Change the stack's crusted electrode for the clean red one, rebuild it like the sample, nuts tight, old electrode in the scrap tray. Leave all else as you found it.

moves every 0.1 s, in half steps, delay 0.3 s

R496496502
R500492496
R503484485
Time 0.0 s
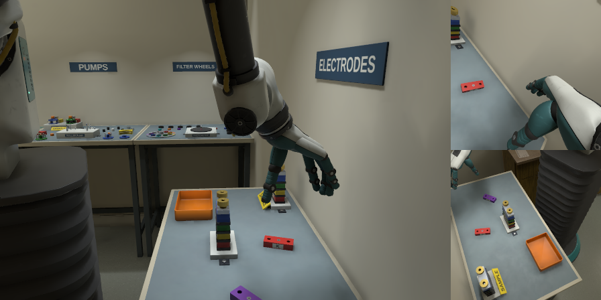C515 R537556385500600500591500541096t515488623i521606624m504606625r487607622l472604602e489445330

R508470469500502500500
R516456453500504500500
R520446442500506500500
R521444440
R516452449499504498500
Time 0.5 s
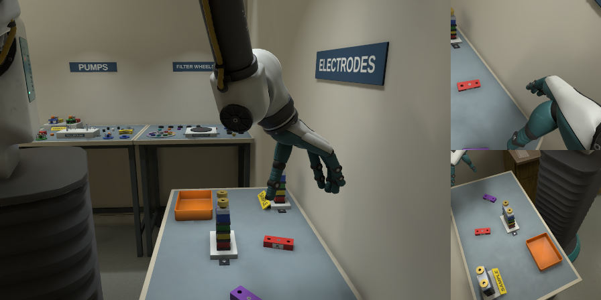C515 R539551379500600500592500540096t515488623i521606624m504606625r487607622l472604602e485445321

R511466465
R504480482
hold
hold
R499498503
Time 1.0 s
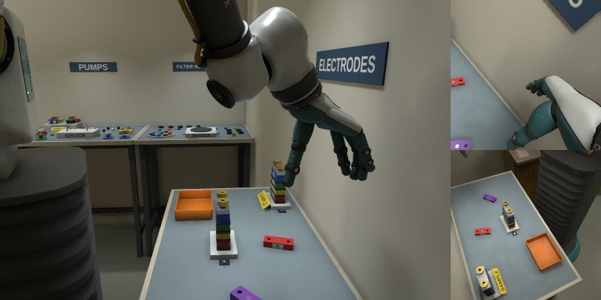C515 R543541367500600501593499537096t515488623i521606624m504606625r487607622l472604602e478446306

hold
hold
R496494502
R497494504
hold
hold
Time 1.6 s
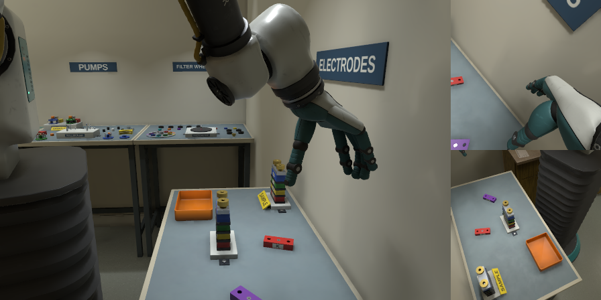C515 R543541367500600500593500537096t515488623i521606624m504606625r487607622l472604602e478446306

hold
hold
B499504501
B497511503
B495519505
B493526506
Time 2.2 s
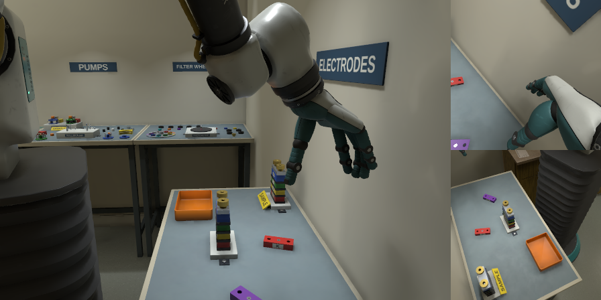C515 R543541367500600500593500537096t515488623i521606624m504606625r487607622l472604602e477446307

B491533508
B489539510
B487545511
B486549512
B485554513
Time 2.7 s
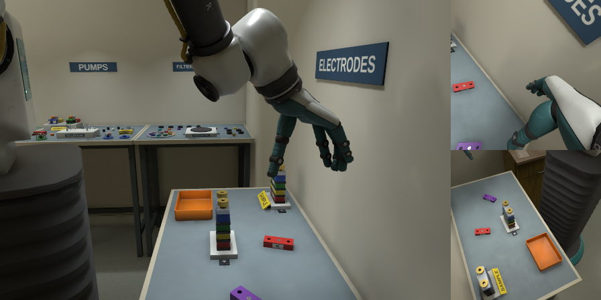C515 R535541381500600500592500540096t515488623i521606624m504606625r487607622l472604602e470445321

B484556514
B483559515
B483560515
B483560515
B483559514
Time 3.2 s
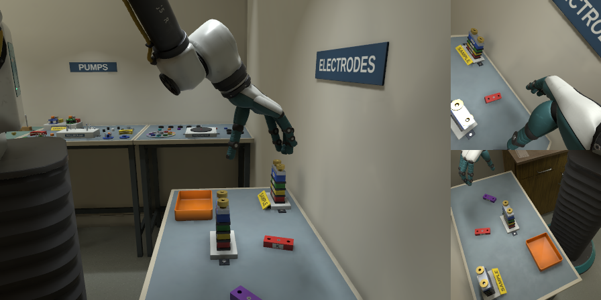C515 R517541409500600500590500544096t515488623i521606624m504606625r487607622l472604602e453446347

B484558514
B485555514
B486551513
B486547512
B488542510
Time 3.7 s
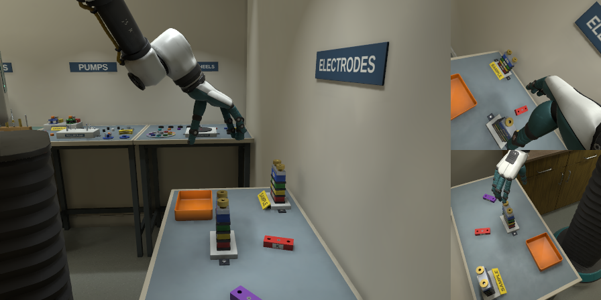C515 R494541440500600500587500549096t515488623i521606624m504606625r487607622l472604602e435446374

B490536509
B492530507
B493523506
B495516504
B498508502
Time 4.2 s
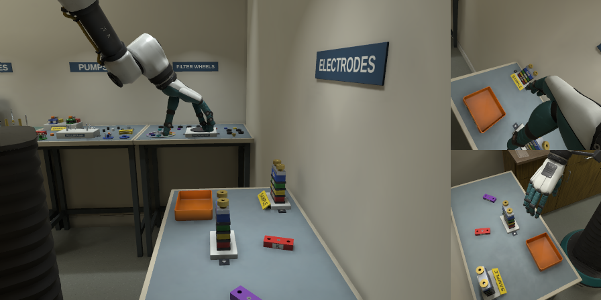C515 R476540462501600500585499552096t515488623i521606624m504606625r487607622l472604602e421446392

hold
hold
hold
hold
hold
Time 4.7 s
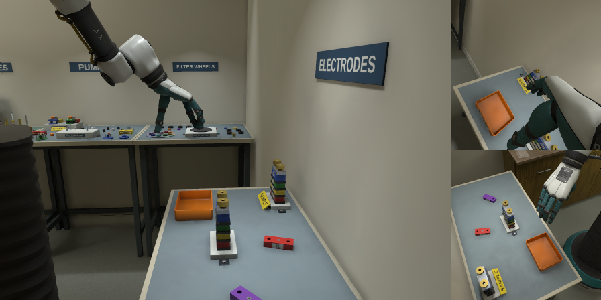C515 R472540467501600500585499553096t515488623i521606624m504606625r487607622l472604602e418446395

hold
Rr500498500
Ri501500500m501500500r500475500l501490505
Ri502500500m502500500r501445484l504460505
Ri502500500r502441459l507438483
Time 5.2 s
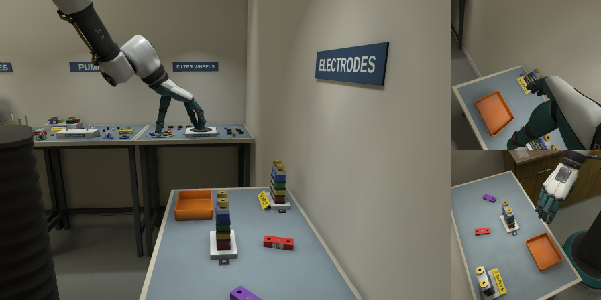C515 R472540467500600500585500553096t515488623i521606624m504606625r487607622l472604602e418446396

R498498501r502463446l506449456
Rr501488463l503476456
Rl500498474
Rr501500496l500500494
Rl501500498
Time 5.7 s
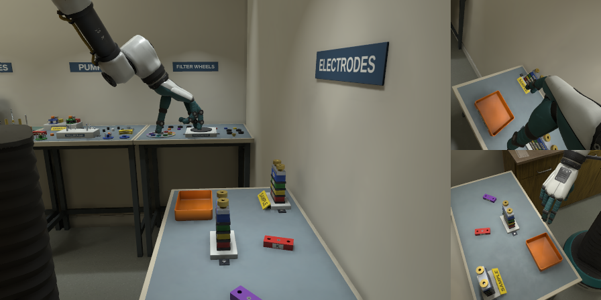C515 R472541467500600500585500553096t515488623i523606624m506606625r489541583l478541587e418446396

R498496501l501500498
R502492499501500497500l501500498
R507488496503500496500l500500499
R514484493503502494500l500501499
R519482488503502494500
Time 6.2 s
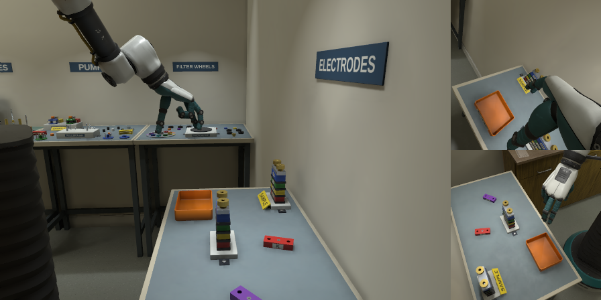C515 R473540467501600500585499553096t515488623i523606624m506606625r491540566l479538560e418446395

R524478485504502491500
R528474481506502490500
R531470477505502488500
R534468474507504487500
R538466469506504486500
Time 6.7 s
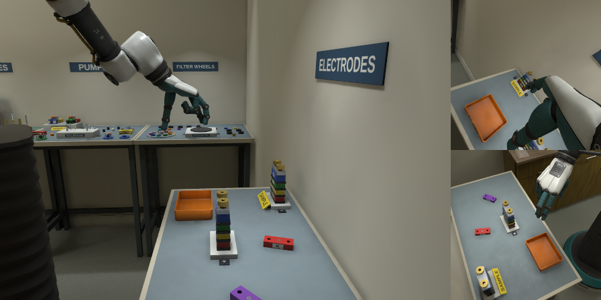C515 R479536463507600504585491551096t515488623i523606624m506606625r491540566l479539559e416450388

R540468464508506485500
R541468461508506485500
R542468455507506483500
R542470451507508483500
R541476449507510483500
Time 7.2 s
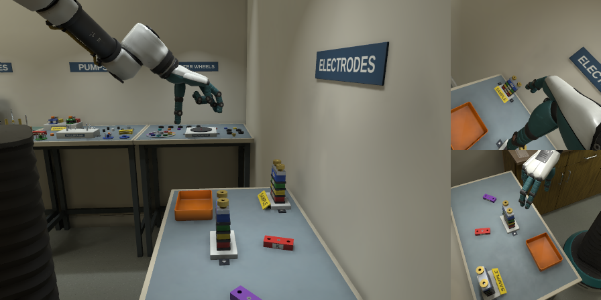C515 R489528455520598510586478547096t515488623i523606624m506606625r491540566l479539559e413460377

R540480447508510485500
R539486446508510485500
R538492447506510486500
R534502448505512488500
R531508452506512490500
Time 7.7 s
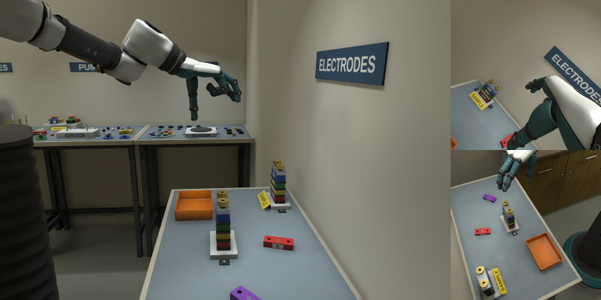C515 R501523441534593514585463538096t515488623i523606624m506606625r491540566l479539559e409478365

R529516456506512490500
R526524464506510490500e488616506
R523532470505510493500
R521538480504510495500
R520544490504508498500
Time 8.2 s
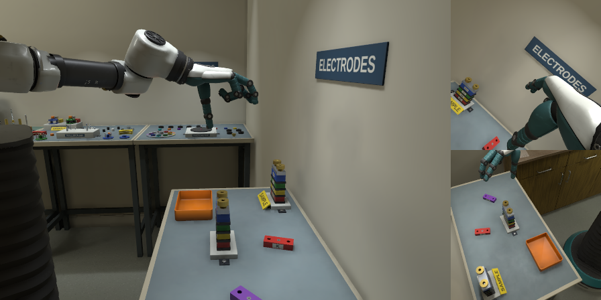C515 R510526428544589515584453527096t515488623i523606624m506606625r491540566l479539559e406502363

R515548503504508500500
R514552511504508503500
R512554519503510505500
R510554524503512510500
R508554523504518516500
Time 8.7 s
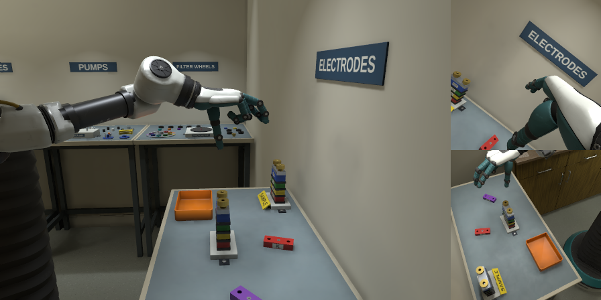C515 R515538426546588516586452519096t515488623i523606624m506606625r491540566l479539559e405528374

R503548514503528523500
R497540504502536526500
R490528494501542529500
R485518485500542527500
R481508481501542524500
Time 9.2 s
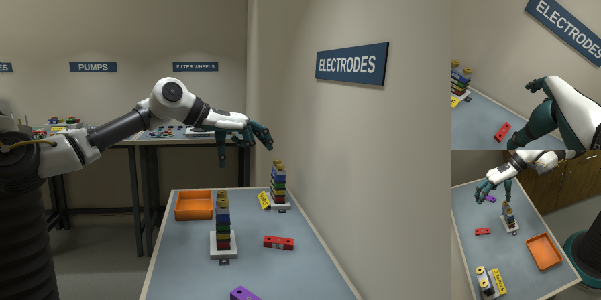C515 R516552430534594511594466500096t515488623i523606624m506606625r491540566l479539559e408544394

R478502480500542522500
R476496481501542520500
R473494483499540516500
R471492483498538514500
R473492487500534513500
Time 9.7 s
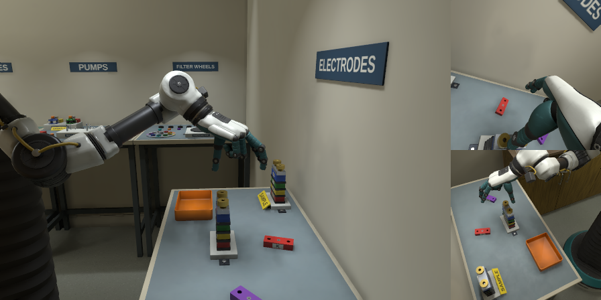C515 R511556425515599503592487464096t515488623i523606624m506606625r491540566l479539559e412546407

R475490491499532512500
R476490492499528512500
R477488494500524509500
R479490495501520506500
R482492496500516504500
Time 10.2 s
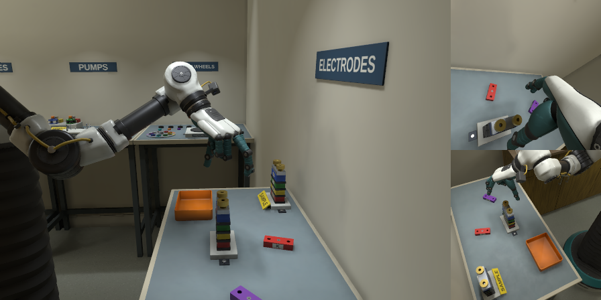C515 R505555422505600500578497438096t515488623i523606624m506606625r491540566l479539559e415545415

R485492497500514504500
R488492499499508503500
R494494501498504501500
hold
hold
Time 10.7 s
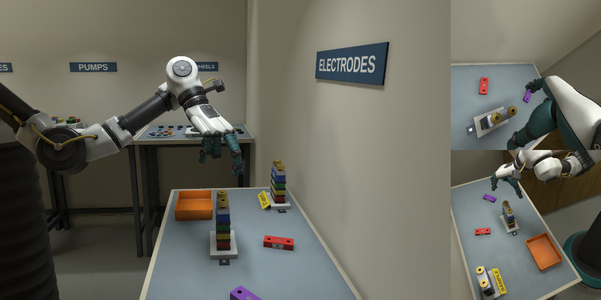C515 R501553421500600500569500428096t515488623i523606624m506606625r491540566l479539559e416544417

hold
hold
R496496500
R494494501
hold
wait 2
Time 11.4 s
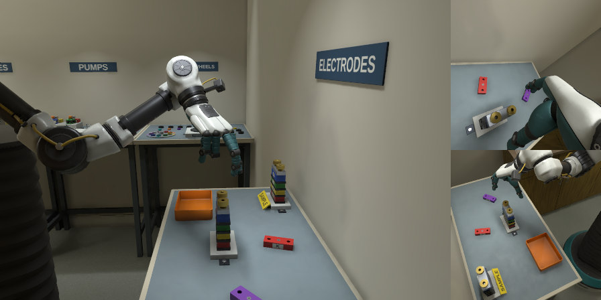C515 R501553421500600500569500427096t515488623i523606624m506606625r491540566l479539559e416544418

R498502501500508500500t500509501i500487501m500491500
R498506501500520500500t500512501i500485501m500488500
R496516502500534500500t500513501i501487500m500488500
R496522500500548500500t500512500i501489500m500488500
R498530501500560500500t500513500i500488500m500488500
R498532501500564500500t500512500i500488500m500488500
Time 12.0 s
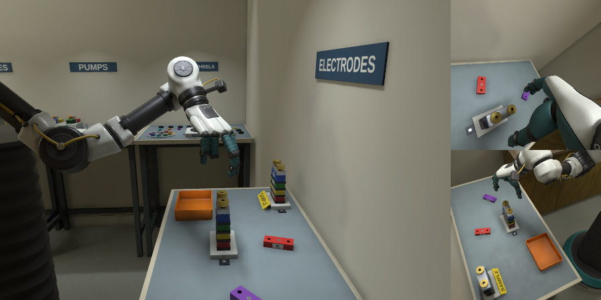C515 R501554421500600500564500423086t515496624i523594626m506599625r491540566l479539559e416544420

R498532501500562500500t500512500i500488500m500488500
R496526500500556500500t500510500i500495500m500488500
R495518498500542500500t500509500i500495500m501493500
R496510500500526500500t500502500i500497500m501495500
R497502499500514500500t500503500i500497500m500497500
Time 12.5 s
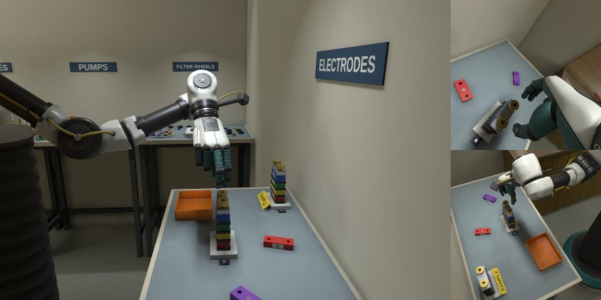C515 R501562421500600500519500402049t515514624i524576625m506580625r491540566l479539559e420539431

Rt500504499i500497499m500496499
Rt501519495i499490498m499490497r500500497l500500498
R496496502t500506499i500497499m500497499r500500499l500499500
Rt500496501i500503501m500503501r500500501l500500501
R498498496500502500500
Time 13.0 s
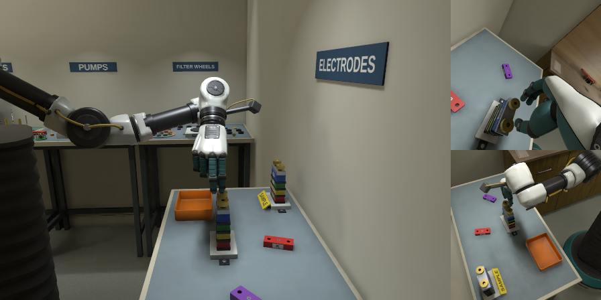C515 R501565421500600500496500400033t515522624i524570625m506570625r491540566l479539559e423535435

R503502489500506500500
R509506482500510500500
R510510479500514500500
R509516482501512497500
R503524489499508498500
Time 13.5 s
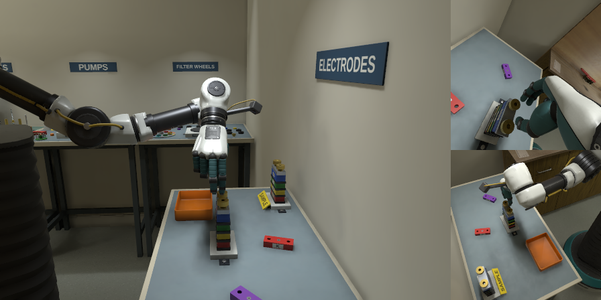C515 R502566419499600500494500400031t515524624i524570625m506570625r491540566l479539560e425533435

R498526496
R496520500
R496510500
hold
hold
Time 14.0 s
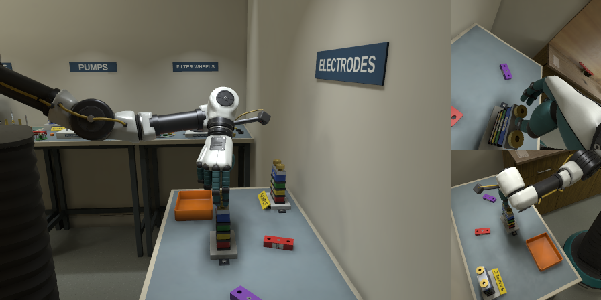C515 R504572416500600500486500401032t515524624i524570625m506570625r491540566l479539560e426530436

R496496502
hold
Rt500505500i500495500m500495500
hold
R496496500502498499500i500494500m500495500
Rt500504500i500494500m500495500
R495496498500498500500t500499500i500494500m500495500
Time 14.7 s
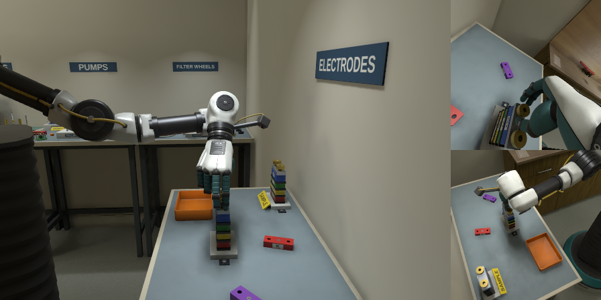C515 R504574416500600500487500401025t515527624i524567626m506567625r491540566l479539560e426530436

R496496500500498500500i500494500m500499500
R496496500500492500500t500506499i500498499m500498499r500500499l500500499
R496496502500470500500t501514497i499496498m500496498r500500497l500500497
R496496502500444500500t501516496i499495498m500495498l501500497
R497496499499422498500t500511497i499495498m500496498r500500497
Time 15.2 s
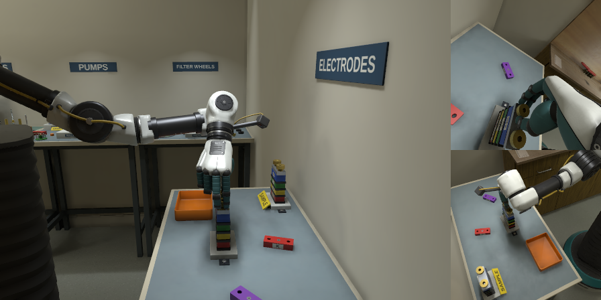C515 R504574416500600501490501401021t515527624i524561626m506563626r491540566l479539560e425532435

R497496499499406498500i499494498m500495498r499500497l501501498
R497494499499396498500t500511497l500500498
R497494499500392500500t500513496i499493498m500494498r500500497l500500498
R497494499500388500500t500515496r500500497l500500498
R497494499502386499500l500501498
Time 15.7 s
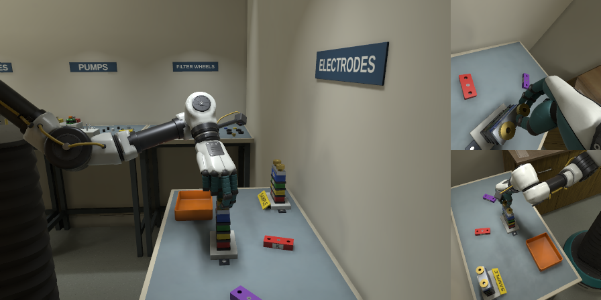C515 R504574416500600500556500417019t516529624i524562625m506563625r490540562l479540556e413547419

R497494499501386497500r500501497l500501498
R497494499502390499500l500501498
R498494501502398499500
R498494501502408499500i498492497m499493497r500501499l500501498
R498494501502416499500
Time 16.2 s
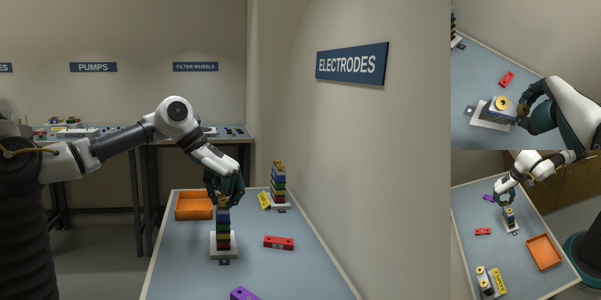C515 R503574416500600500600500501018t516530624i524562626m507563625r490541558l478541552e405542387

R499494498502420499500
R499494498502422499500r499501499
R499494498500422500500
R499494498500422500500
R501494497500422500500
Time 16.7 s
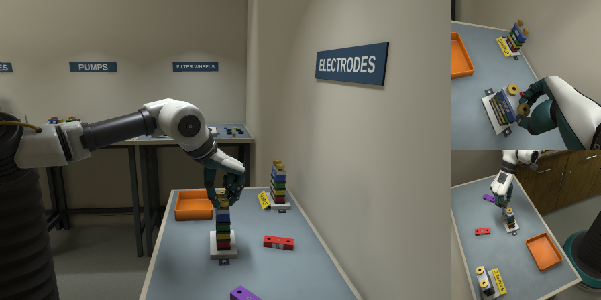C515 R503574416500600500571500570018t516530624i524563625m506563625r490542556l478542551e409531381

R499494498502436499500
R496494502500464500500
hold
Rt498513496r500501500
hold
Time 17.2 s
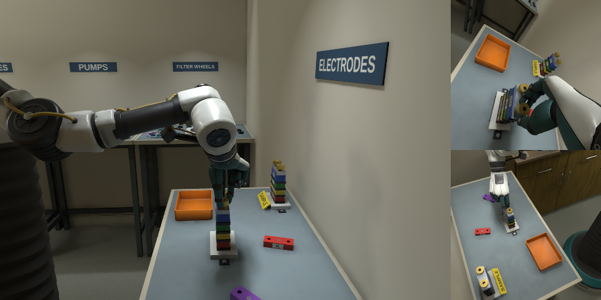C515 R504574416500600501522499597018t517530624i524563625m506563625r490542556l478542550e421527396

Rt498511497i499493498m500495498
R497494499500502500500t500504499i500497499m500498499
R496494500500508500500t501499500i500501500m500501500r500499500
R497494499500532500500t500497500i500503500m500503500
R497496499500560500500t500497500i500504500m500504500
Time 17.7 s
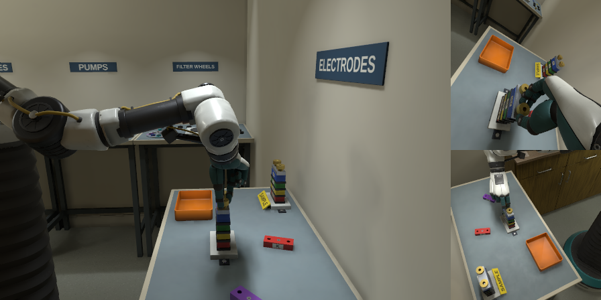C515 R503574416500600500522500598018t516530624i524563625m506563625r490543556l478542550e422527396

R495496498500576500500m500503500
R494496501502580499500
R496496505502580499500m500501500r500500501l500500501
R497496506502582499500r500500502
R497496504501582502500t499499500i499500500r500499504l500499503
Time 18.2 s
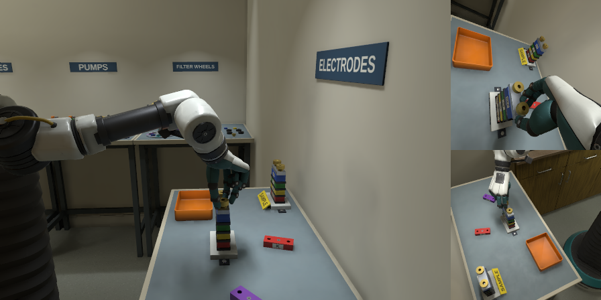C515 R503573415500600500566500575026t517526624i524568625m506567625r490542556l478542550e411530382

R497498504501588502500r500499503l501497504
R499498503500598500500r500498506l501499504
R499498503500608500500m501501500r500499505
R498498501500610500500t499500500r500500505l500500502
R498498501501612502500r500500502l500500502
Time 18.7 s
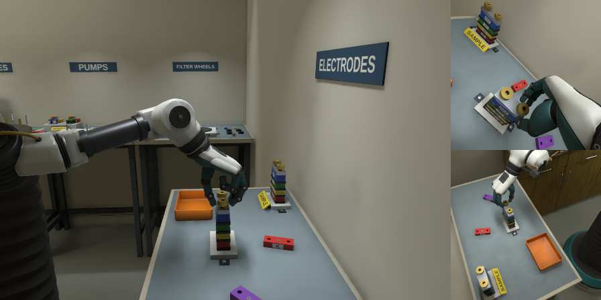C515 R503573416500600500600500508027t516525624i524568625m506568625r490541561l478539555e405540385

R498498501499612503500r500500502
R497500504499612503500r500500501l500500502
R497500504499610503500
R496498502499604503500
R496496502499588503500
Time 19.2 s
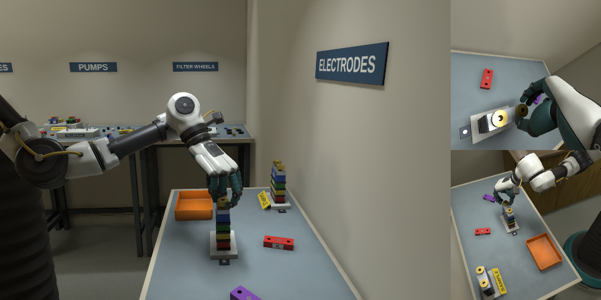C515 R503573416501600501562501421028t515525624i524568625m507569625r490540566l478540558e412548416

R495496503499578503500l501499501
R494496501499562503500
R494494501500534500500
hold
R496496500500502500500
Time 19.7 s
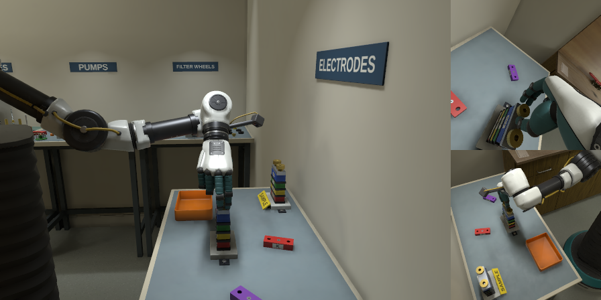C515 R504574416500600501495501400028t515525624i524568625m507569625r490540566l478539559e423536432

hold
hold
R496496502500498500500t500504500i500497500m500497500
Rt500505500i500495500m500495500
R496496500500496500500t500505500i500495500
